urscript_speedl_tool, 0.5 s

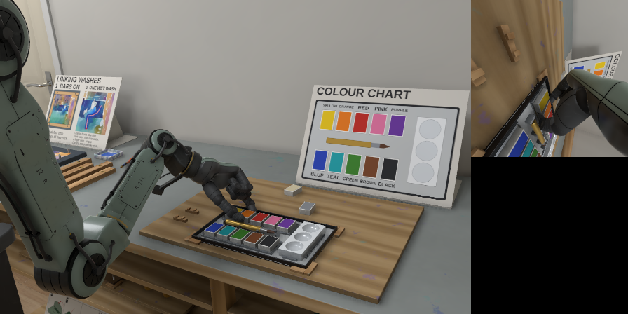R -14 493 981, 59 68 -44, 53 10 84, 24, tips 19 26 149, 20 85 150, 8 54 76, -14 52 67. Camera 1348, -3 33 94, 100 8 0

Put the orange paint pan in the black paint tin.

speedl(in_tool([-0.007, 0.003, -0.007, 0.00, 0.01, 0.00]), a=5)
rq_move(191)
set_thumb([0.000, -0.014, 0.000])
set_index([0.000, 0.013, 0.000])
set_middle([0.000, 0.000, 0.000])
set_ring([0.000, 0.000, 0.000])
